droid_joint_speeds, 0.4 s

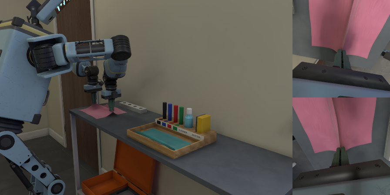R joints -57 144 54 113 -94 57 -14, 432 -175 40, 1 2 -100, 100 0 1, 3. L joints 99 23 -96 103 -105 80 -8, 438 52 39, 1 -3 -100, -100 0 -1, 3. Torso joints 440. Base. Camera -337 -1424 452, 62 75 -23, 77 -64 0

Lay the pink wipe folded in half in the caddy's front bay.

[0.22, -0.08, 0.10, 0.12, 0.22, 0.17, -0.06, 0.96, 0.17, 0.03, 0.14, 0.11, 0.19, 0.17, 0.04, 0.96, 0.000, 0.000, 0.000, 0.000]
